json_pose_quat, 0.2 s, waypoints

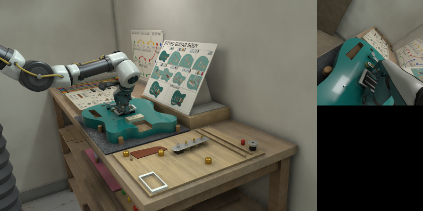R 589 -149 898, 13 7 -99, 17 98 10, 26, tips 17 19 107, 17 76 107, 6 45 63, -10 43 56, -22 42 51. Base. Camera 20 -1156 1272, 57 76 -30, 78 -62 -7
{"arm": {"position": [0.589, -0.149, 0.898], "rotation": [0.061, 0.087, 0.993, 0.043], "gripper": 0.026, "thumb": [0.017, 0.019, 0.107], "index": [0.017, 0.076, 0.107], "middle": [0.006, 0.045, 0.063], "ring": [-0.010, 0.043, 0.056], "little": [-0.022, 0.042, 0.051]}, "base": [0.000, 0.000, 0.000]}

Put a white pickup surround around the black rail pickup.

{"arm": {"position": [0.591, -0.148, 0.898], "gripper": 0.011, "thumb": [0.016, 0.024, 0.106], "index": [0.017, 0.072, 0.106], "ring": [-0.011, 0.043, 0.056], "little": [-0.021, 0.041, 0.052]}}
